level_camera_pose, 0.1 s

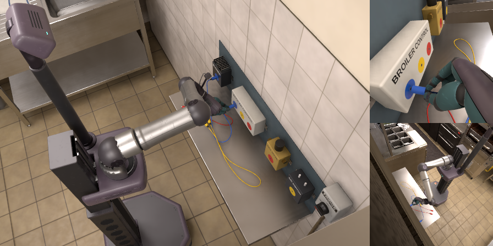R 85 1424 1005, 65 71 26, 37 0 -93, 0, tips 14 40 124, 17 56 126, 7 44 64, -10 41 57, -21 41 52. Base. Camera 1541, -7 84 54, 100 9 0
R521856501565571526537500407000t500500500i500500500m500500500r500500500l500500500 B500500500

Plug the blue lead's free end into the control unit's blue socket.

R524855503566571527538500407000t503516494i502483494m500501499l500501499
